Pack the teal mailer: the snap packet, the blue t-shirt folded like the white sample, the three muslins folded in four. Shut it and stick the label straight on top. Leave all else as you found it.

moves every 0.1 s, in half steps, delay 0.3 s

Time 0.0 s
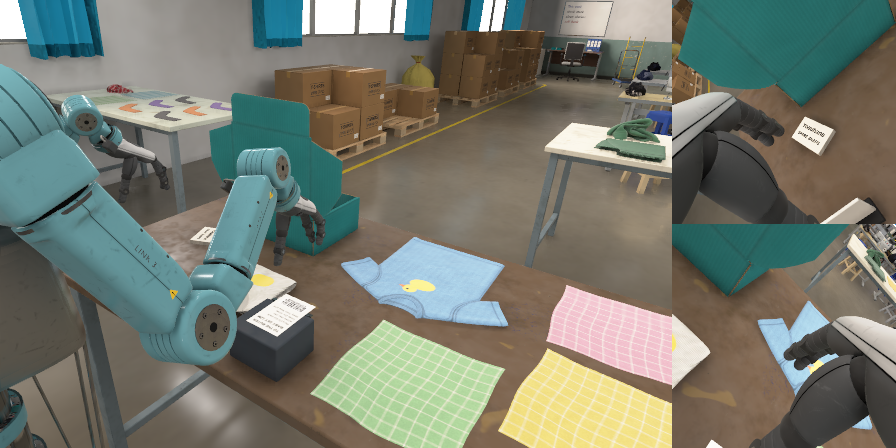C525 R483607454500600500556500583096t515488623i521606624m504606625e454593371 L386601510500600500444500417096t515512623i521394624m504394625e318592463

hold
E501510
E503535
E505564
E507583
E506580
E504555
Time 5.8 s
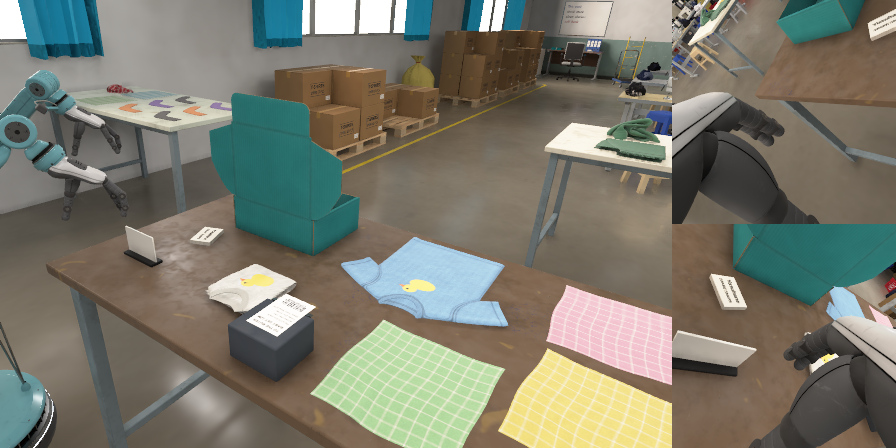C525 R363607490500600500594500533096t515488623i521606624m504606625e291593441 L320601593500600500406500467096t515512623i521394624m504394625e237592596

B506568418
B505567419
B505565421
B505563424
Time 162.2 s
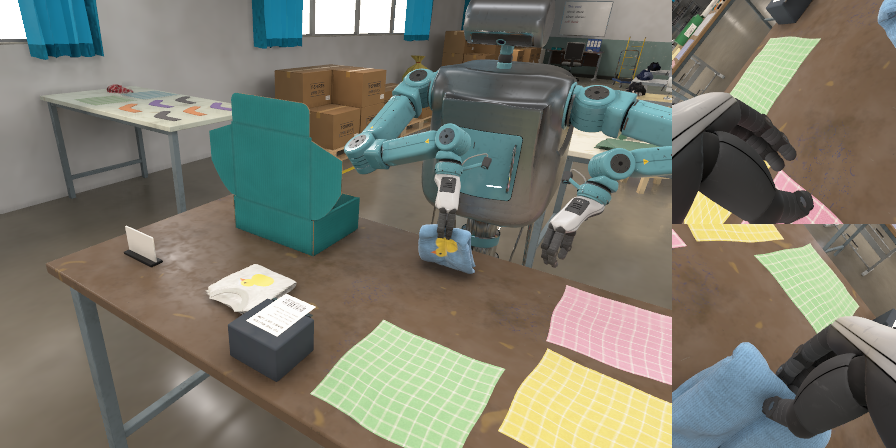C525 R571618503508599512468514406003t516540622i520559625m504557624e522589567 L623618471500600500580500559032t515477624i521430625m504430625e716559491

R506450508489468505500
R504452507491472504500
R502468503494482502500
hold
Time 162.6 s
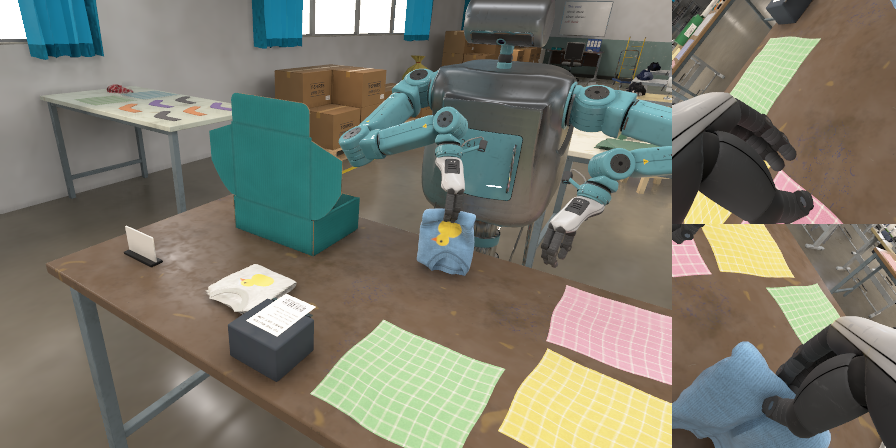C525 R572608505503600505488505401003t517540622i520559625m504557624e517584567 L623618471500600500580500559032t515477624i521430625m504430625e716559491

hold
R500502500500500500500
hold
hold
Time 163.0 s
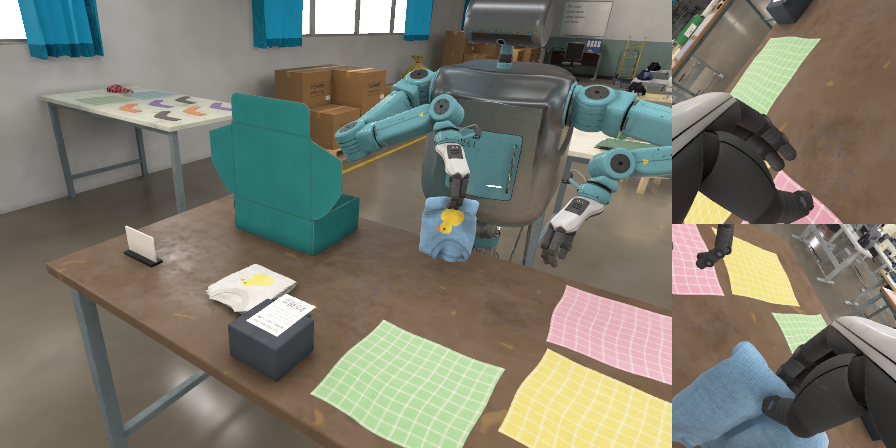C525 R572601505500600500502500400003t517540622i520559625m504557624e515581567 L623618471500600500580500559032t515477624i521430625m504430625e716559491

hold
hold
hold
hold
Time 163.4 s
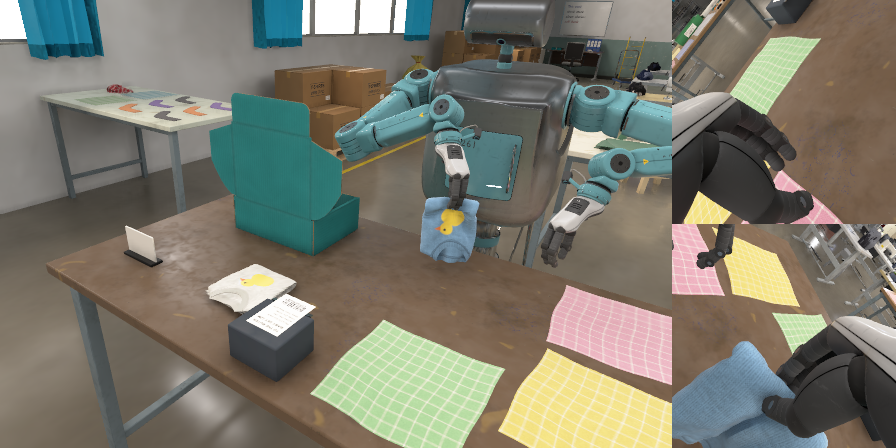C525 R572601505500600500502500400003t517540622i520559625m504557624e515581567 L623618471500600500580500559032t515477624i521430625m504430625e716559491

hold
hold
hold
hold
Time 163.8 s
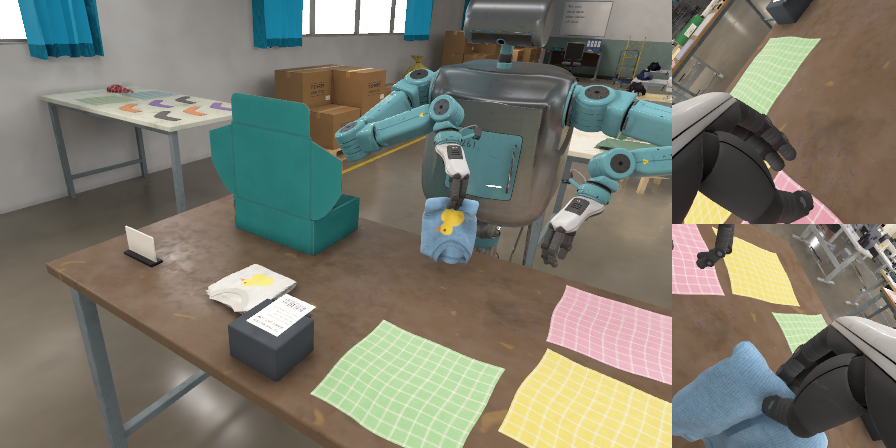C525 R572601505500600500502500400003t517540622i520559625m504557624e515581567 L623618471500600500580500559032t515477624i521430625m504430625e716559491

hold
hold
hold
hold
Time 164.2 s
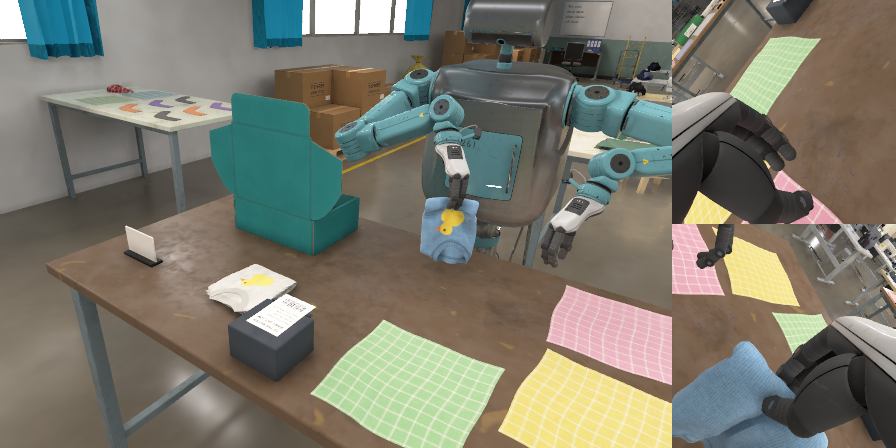C525 R572601505500600500502500400003t517540622i520559625m504557624e515581567 L623618471500600500580500559032t515477624i521430625m504430625e716559491

hold
hold
hold
R482480512494490499500
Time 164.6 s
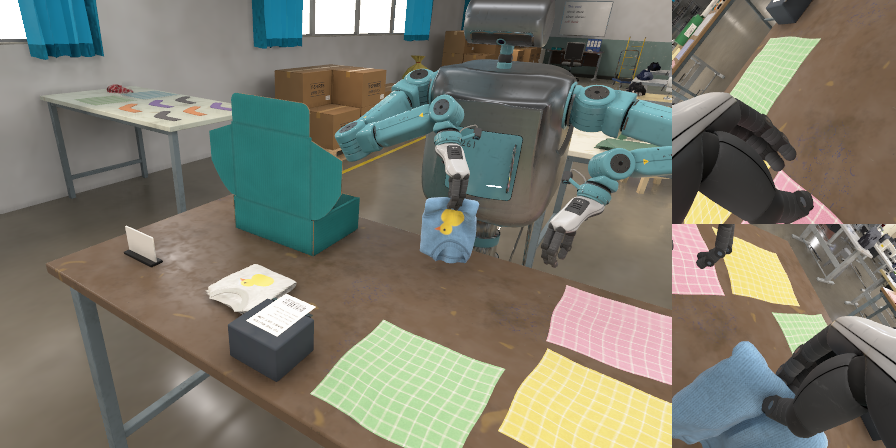C525 R572601505500600500502500400003t517540622i520559625m504557624e515581567 L623618471500600500580500559032t515477624i521430625m504430625e716559491

R466462525489480498500
R458456531486476497500
R458458531486476497500
R459456528486476497500 L502500499
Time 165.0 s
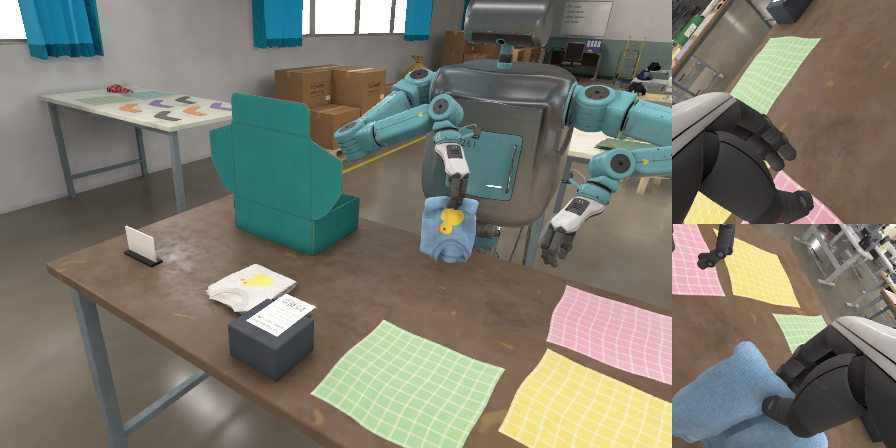C525 R571600506501600499505499400002t517540622i520559625m504557624e513580569 L623618471500600500580500559032t515477624i521430625m504430625e716559491

R459456528486478497500
R459456528486478497500
R457460529488476496500
R450470534488478493500m500496499
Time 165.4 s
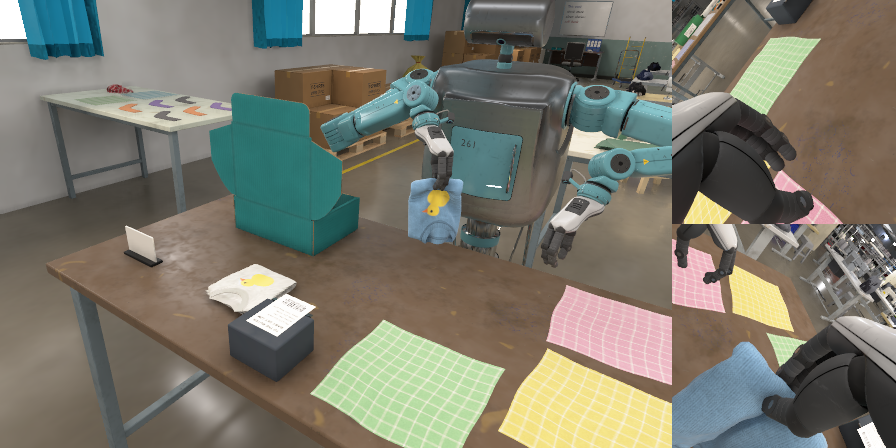C525 R562590512503599488522488403002t518541622i520559625m504557624e503578582 L623618471500600500580500559032t515477624i521430625m504430625e716559491

R443480536488480493500
R439486539488482493500
R439488539491482494500i500486495m500496498
R439488539491482494500
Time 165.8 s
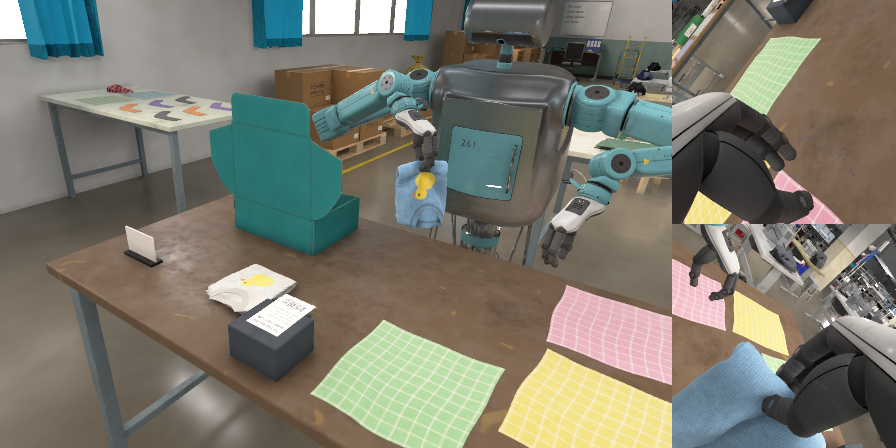C525 R553582518509598480537478410002t518541622i520559625m504557624e497575597 L624618471500600500580500559032t515477624i521430625m504430625e716559491

R439486539491480494500
R439488539491480494500
R439488539488480493500
R439486539488482493500
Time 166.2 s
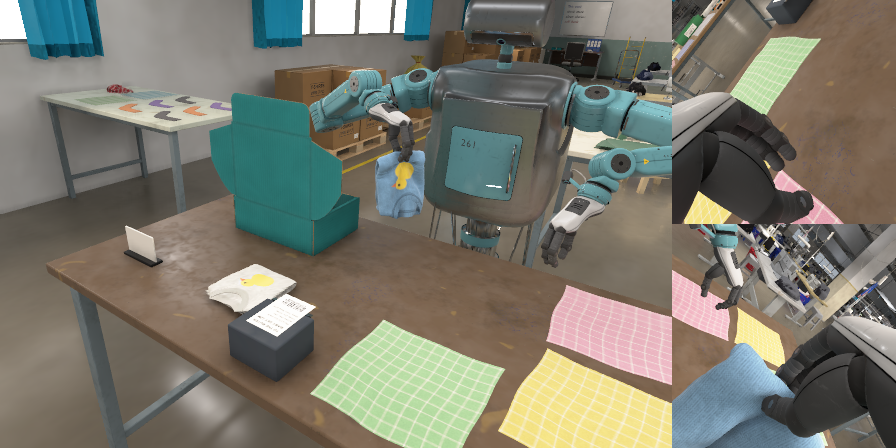C525 R540579526517595474547469418002t518541622i521558625m504556624e494573617 L623618471500600500580500559032t515477624i521430625m504430625e716559491

R439488539491482494500e505486543
R439496539491482494500
R438506540492484491500
R436512541492488491500
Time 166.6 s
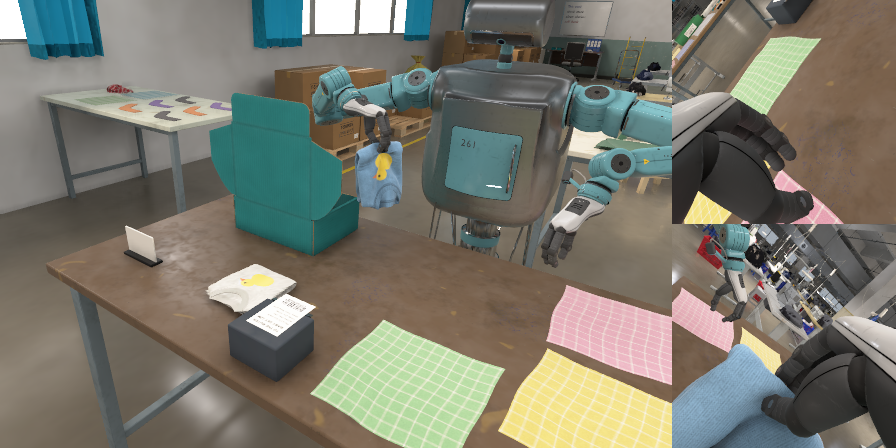C525 R528576535525592469556460428001t518541622i521558625m504556624e495571630 L623618471500600500580500559032t515477624i521430625m504430625e716559491

R434512542492488491500
R437510543493488493500
R436512541494488492500
R436512541494486492500
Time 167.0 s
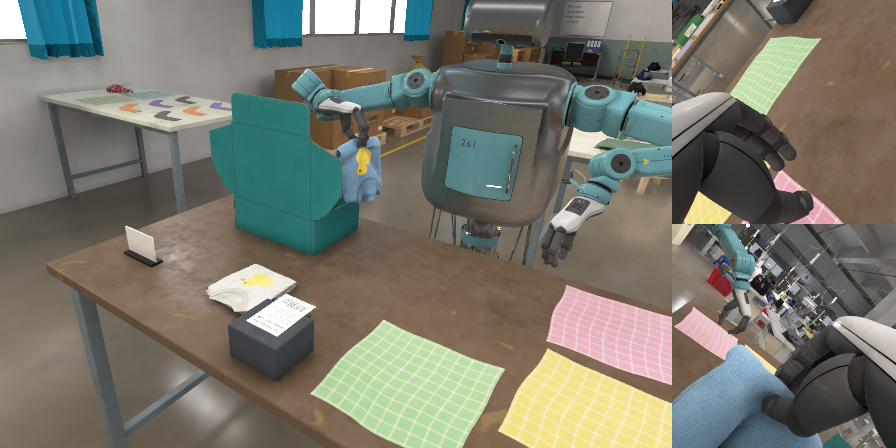C525 R514576543534588466561452437001t518541622i521558625m504556624e496569637 L623618471500600500580500559032t515477624i521430625m504430625e716559491

R436512541492486491500
R438512540492488491500e495508479
R441514538494488492500e494506473
R461530524494492492500
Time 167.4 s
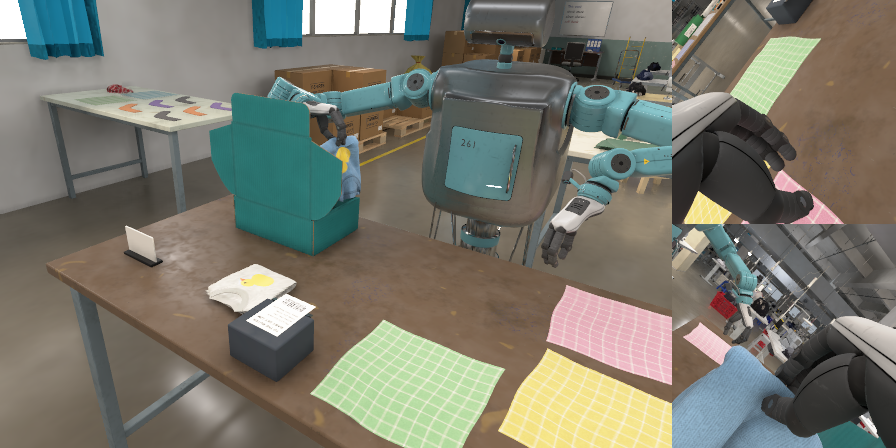C525 R501578552543583464563444446001t518541622i521558625m504556624e497572637 L624618471500600500580500559032t515477624i521430625m504430625e716559491

R484548508494496492500
R497556502496496493500
R497556502496498493500
R497558502494498492500
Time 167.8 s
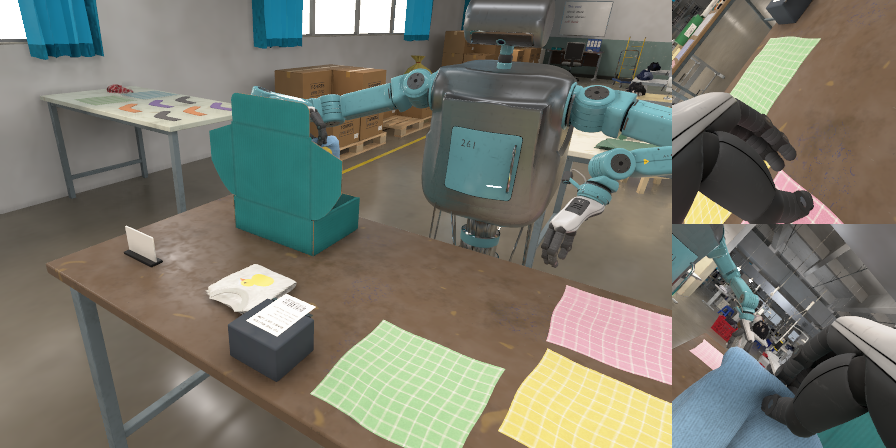C525 R489582559551577463562437454001t518541622i521558625m504556624e496574633 L623618471500600500580500559032t515477624i521430625m504430625e716559491

R497554502494498492500
R498532501
hold
hold
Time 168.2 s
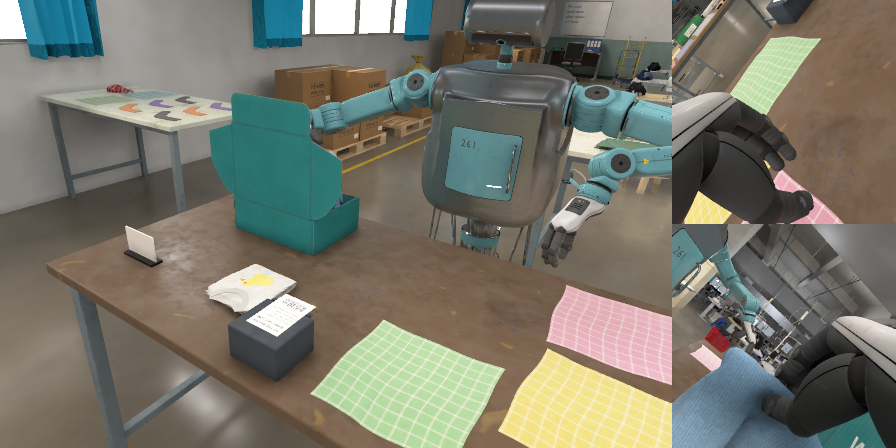C525 R489594560556572460559431458001t518541622i521558625m504556624e498580631 L623618471500600500580500559032t515477624i521430625m504430625e716559491

R500500500
hold
hold
hold
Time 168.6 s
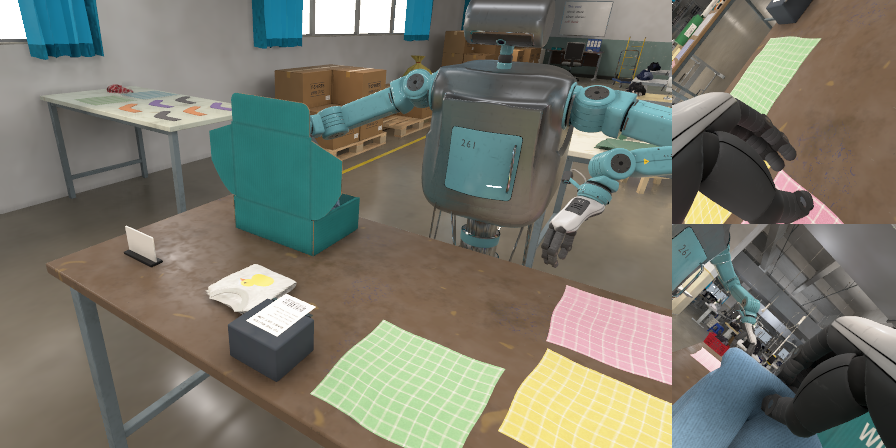C525 R489598560558571460558429460001t518541622i521558625m504556624e499582629 L624618471500600500580500559032t515477624i521430625m504430625e716559491

hold
hold
hold
hold
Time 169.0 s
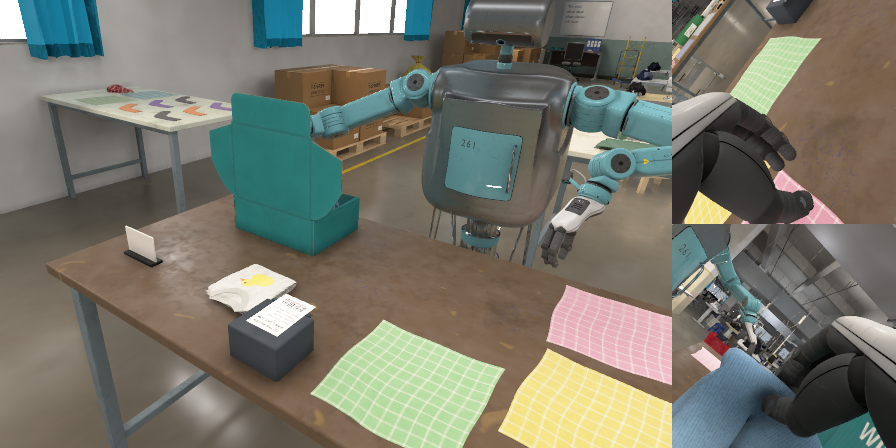C525 R489598560558571460558429460001t518541622i521558625m504556624e499582629 L623618471500600500580500559032t515477624i521430625m504430625e716559491

hold
hold
hold
hold
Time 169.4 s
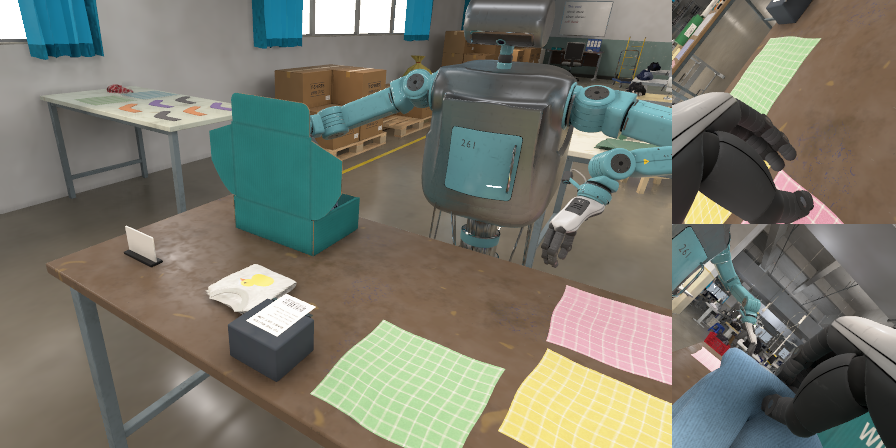C525 R489598560558571460558429459001t518541622i521558625m504556624e499582629 L623618471500600500580500559032t515477624i521430625m504430625e716559491

hold
hold
hold
hold
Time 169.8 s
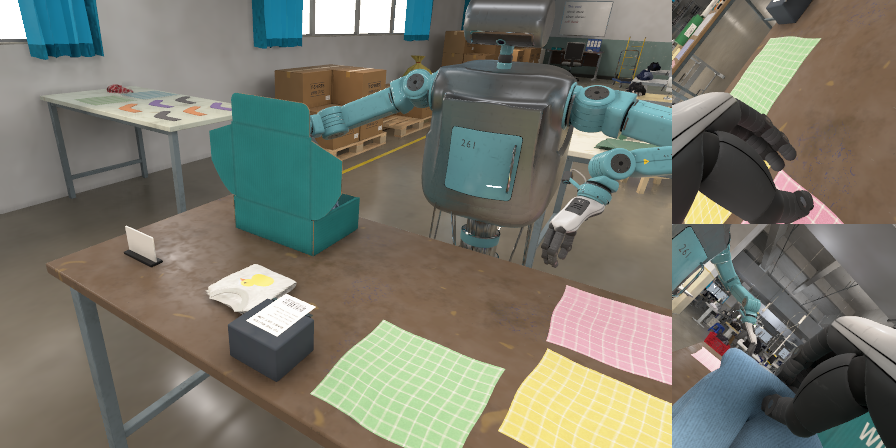C525 R489598560558571460558429459001t518541622i521558625m504556624e499582629 L623618471500600500580500559032t515477624i521430625m504430625e716559491

hold
hold
hold
hold
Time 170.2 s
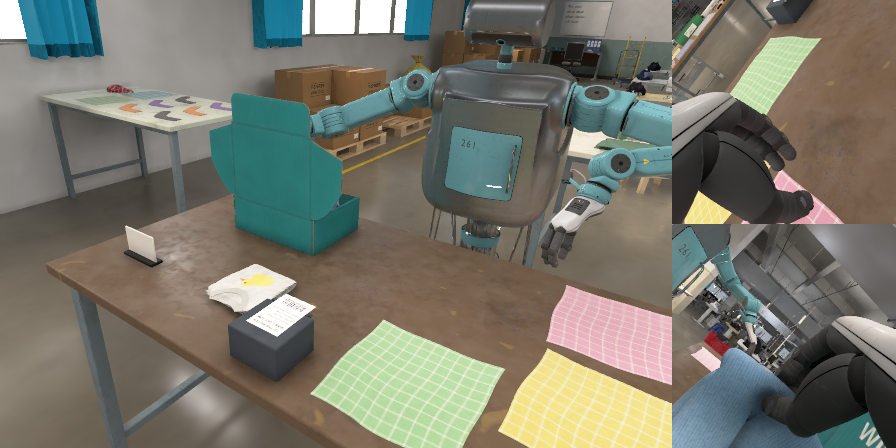C525 R489598560558571460558429459001t518541622i521558625m504556624e499582629 L623618471500600500580500559032t515477624i521430625m504430625e716559491

hold
hold
hold
hold
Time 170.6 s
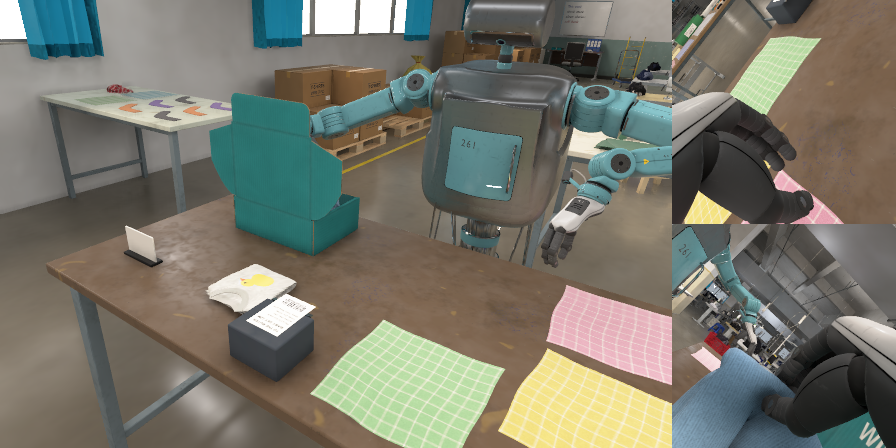C525 R489598560558571460558429459001t518541622i521558625m504556624e499582629 L623618471500600500580500559032t515477624i521430625m504430625e716559491

hold
hold
hold
hold
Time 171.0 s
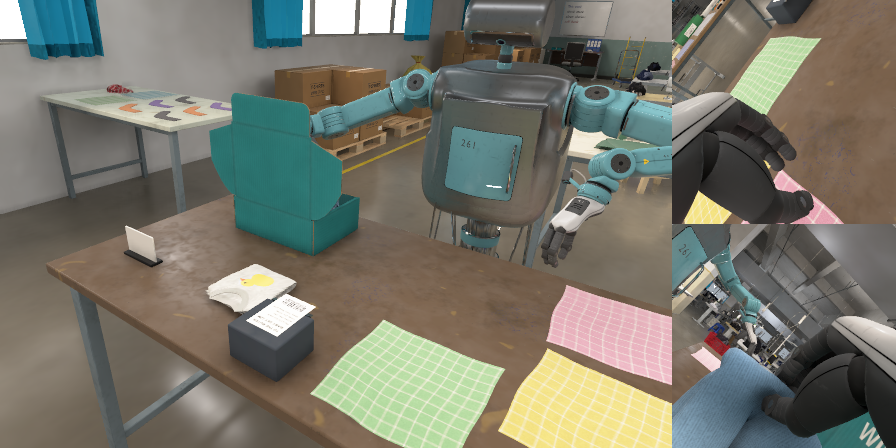C525 R489598560558571460558429459001t518541622i521558625m504556624e499582629 L623618471500600500580500559032t515477624i521430625m504430625e716559491

hold
R508516494498500497500
R515534490497500495500
R518542488496500493500
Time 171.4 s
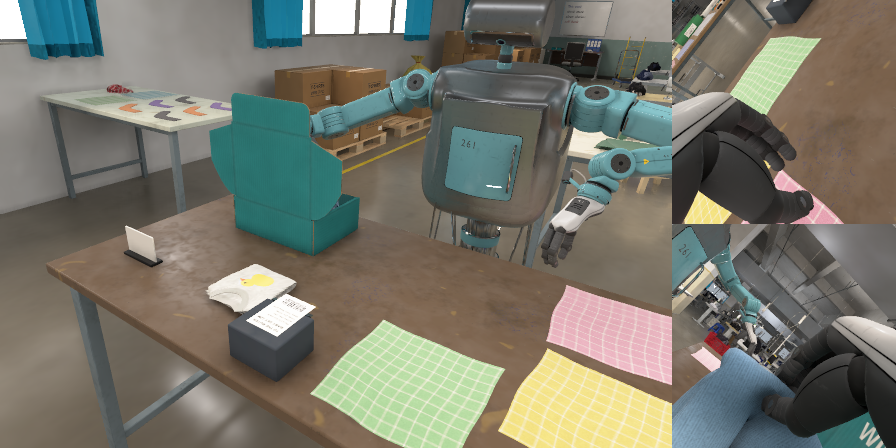C525 R489598560558571460558429459001t518541622i521558625m504556624e499582629 L623618471500600500580500559032t515477624i521430625m504430625e716559491

R515540490496500493500
R500536500
R480532513
R470530520
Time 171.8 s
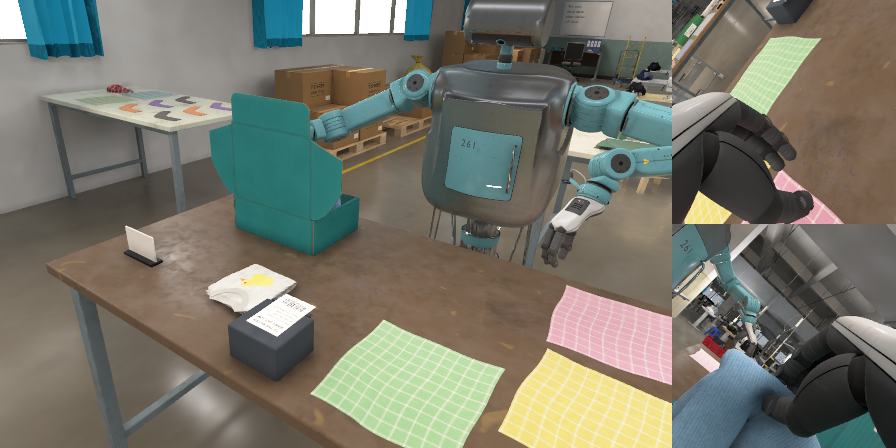C525 R491603558560568458556427461001t518541622i521558625m504556624e500586629 L623618471500600500580500559032t515477624i521430625m504430625e716559491

R469530521501500502500
R472528519504500507500
R477528516509500513500
R478530515511500517500
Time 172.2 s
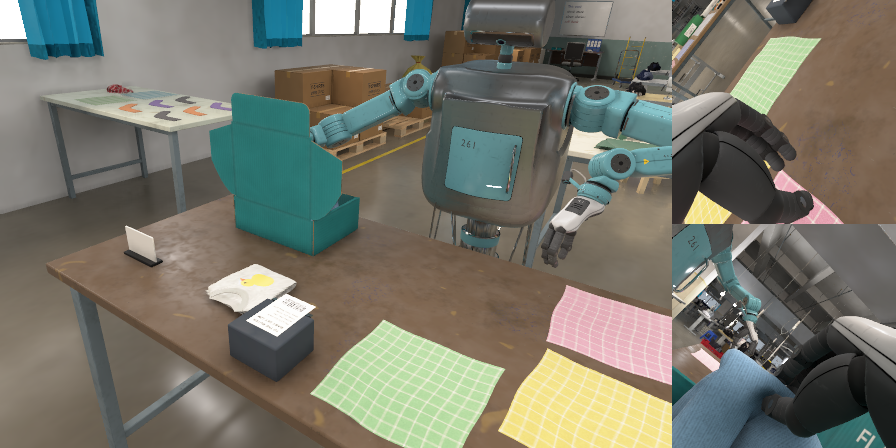C525 R488610560561567457554425462001t518541622i521558625m504556624e501588625 L623618471500600500580500559032t515477624i521430625m504430625e716559491

R477530516511500517500
R477530516511500517500
R478528515511500517500
R478528515513500515500
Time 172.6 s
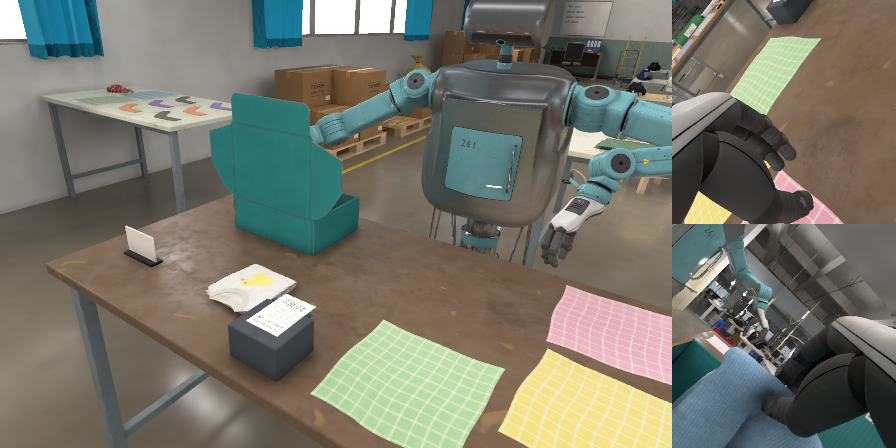C525 R483617564556573461560432458001t518541622i521558625m504556624e499586621 L623618471500600500580500559032t515477624i521430625m504430625e716559491

R478530515513500515500
R479530512512500518500m500496499
R479528512515500522500t499515494
R480526513516500523500
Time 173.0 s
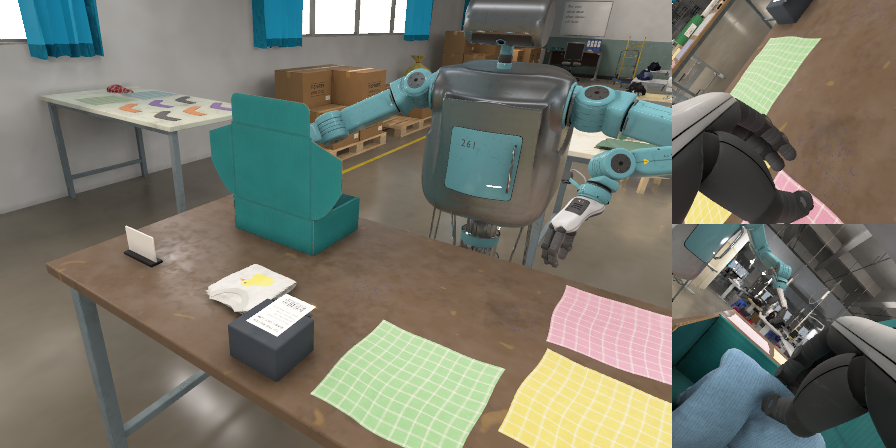C525 R478624567547582467567443453001t518541622i521558625m504556624e498584619 L623618471500600500580500559032t515477624i521430625m504430625e716559491

R480526513516500523500e496486515
R480528513516500523500i499487495e495488513
R480526513516500523500e496492515
R482528512515500522500
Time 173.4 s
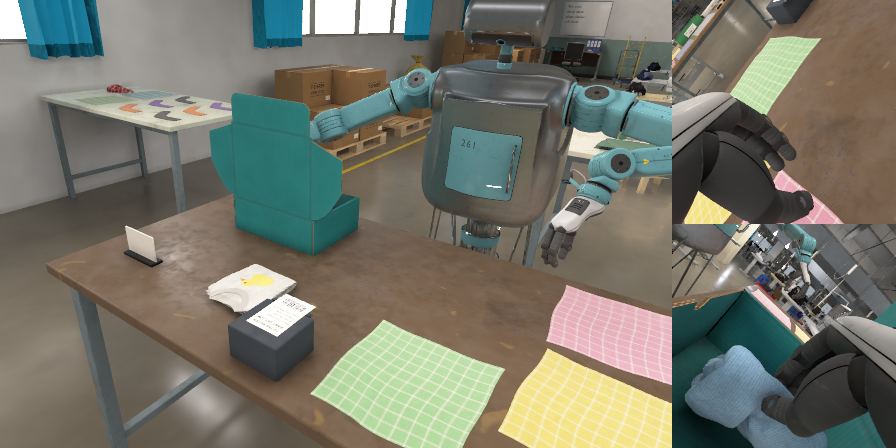C525 R473630571534591476574458448001t518540622i521558625m504555624e498583620 L623618471500600500580500559032t515477624i521430625m504430625e716559491

R482526512513500520500i500487495
R488516508509500513500m500496498
Rt500516494
hold
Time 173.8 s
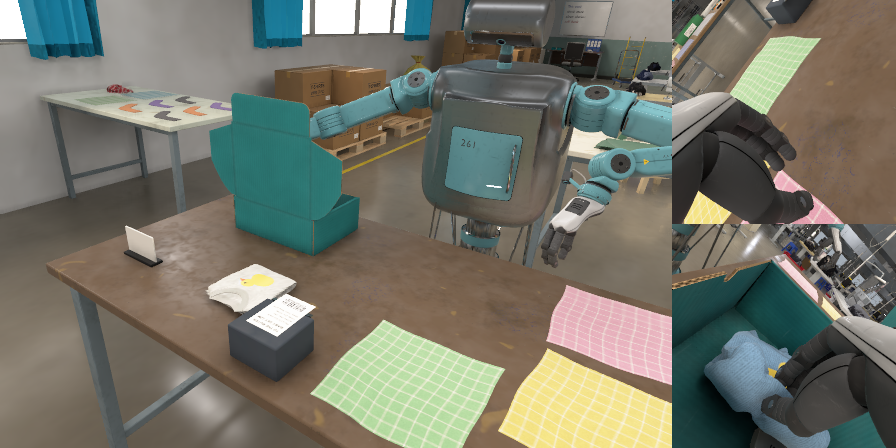C525 R468636574519597487580477444001t518540623i520557625m504555624e497581623 L623618471500600500580500559032t515477624i521430625m504430625e716559491

hold
Ri499486495
hold
Rt500517493
hold
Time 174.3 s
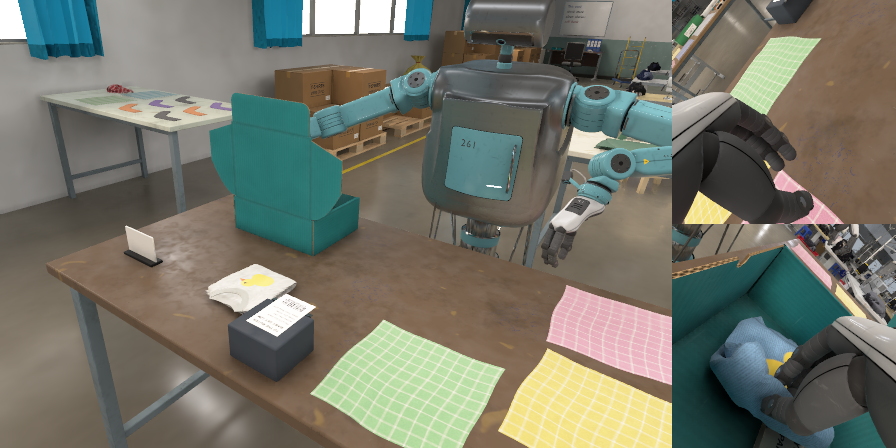C525 R467638575513599491581484443001t518540623i520557625m504554624e497580624 L623618471500600500580500559032t515477624i521430625m504430625e716559491

R500502500502500503500
R498502501507500510500t500517493
R495502503511500517500
R494502502513502520500
R495504503513502520500
R495504503512502518500
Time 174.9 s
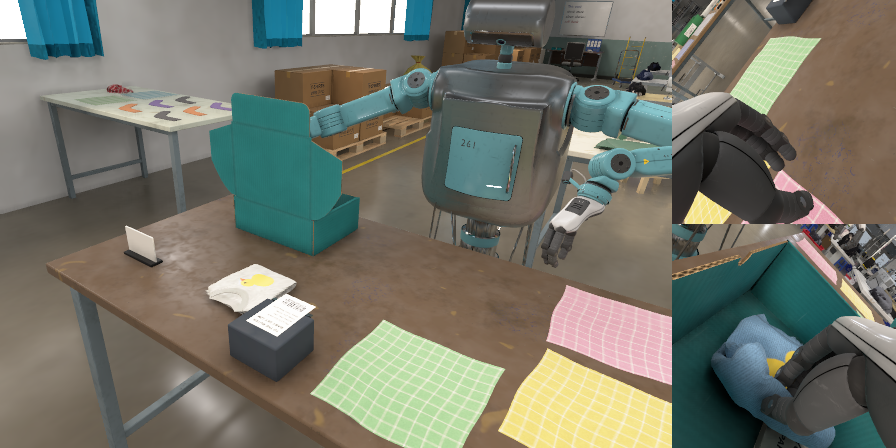C525 R466639575509599494582490443001t518540623i520557625m504554624e497580625 L623618471500600500580500559032t515477624i521430625m504430625e716559491

R495504503513502515500
R497502502m501496499
R498500501502500503500
hold
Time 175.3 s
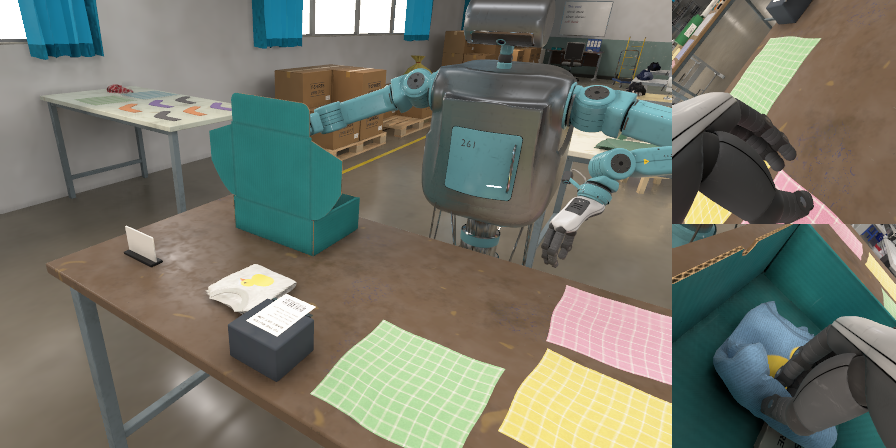C525 R464639576495600504581507442001t518540623i520557625m504554624e497578630 L624618471500600500580500559032t515477624i521430625m504430625e716559491

Rt500518493m500496498
hold
Rt500516494i500488496m500498499
Rt498503498i501498498m500505500
Rt498488500i501510500m500515501
Rt497482501i500515500m500516501
Rt498481501i500516500m500514501
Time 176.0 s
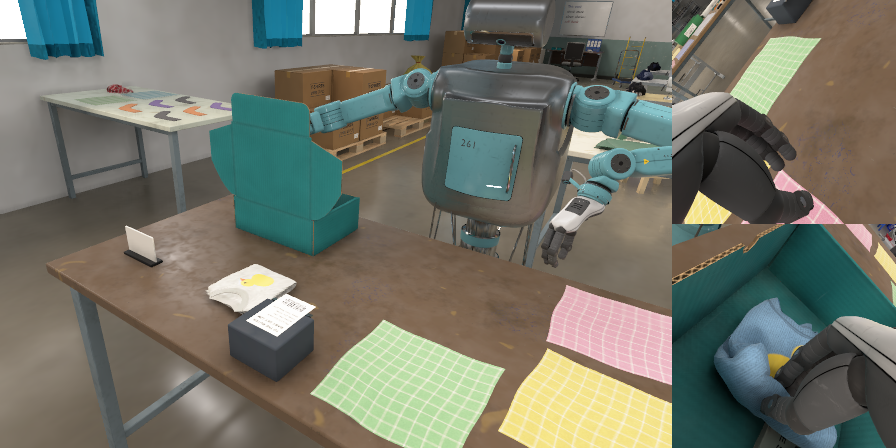C525 R464639577492599506581510442000t518540624i520557625m504554624e497578631 L623618471500600500580500559032t515477624i521430625m504430625e716559491

Rt499489501i500509500
Rt500496500i500503500m500503500
Ri500499500
R497500502503500505500t500501500
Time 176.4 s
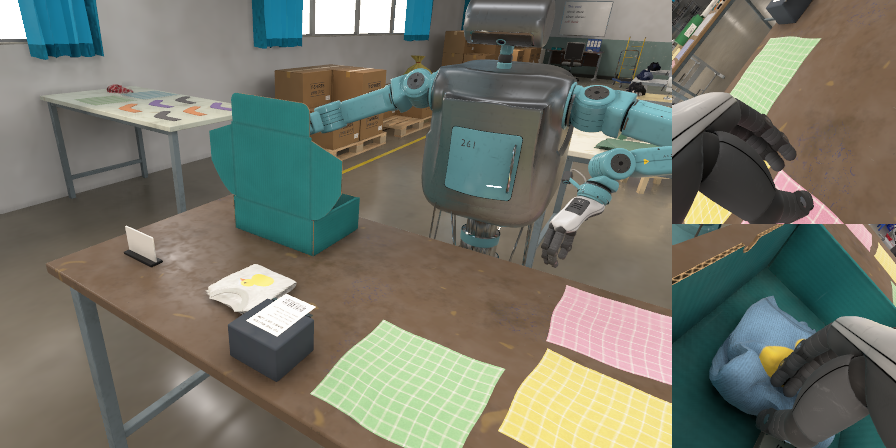C525 R464639577492599506581510442030t515525624i521570625m504569625e497578631 L623618471500600500580500559032t515477624i521430625m504430625e716559491

R492498506509502513500
R488496508514502517500
R487496509515502519500
R484498508515502522500
